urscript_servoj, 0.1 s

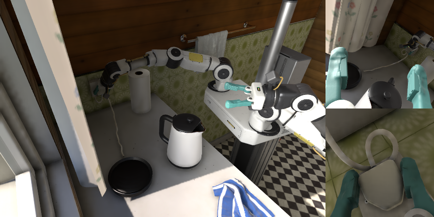R joints 26 73 63 42 88 -71 -79, 695 -327 154, 36 -46 -81, 93 19 31, 48. L joints 113 105 137 138 121 -46 4, 354 252 410, 85 -52 -7, -51 -85 11, 72. Torso joints 697. Camera 723 674 747, -28 -75 -60, -94 35 0
servoj([0.4595, 1.2660, 1.1053, 0.7338, 1.5347, -1.2392, -1.3732]) # right
rq_move(86) # right
servoj([1.9656, 1.8252, 2.3980, 2.4006, 2.1109, -0.7990, 0.0779]) # left
rq_move(0) # left
set_torso([0.697])

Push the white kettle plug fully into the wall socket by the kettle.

servoj([0.4577, 1.2739, 1.1053, 0.7088, 1.5354, -1.2348, -1.3940]) # right
rq_move(119) # right
servoj([1.9658, 1.8245, 2.3981, 2.4012, 2.1104, -0.7983, 0.0788]) # left
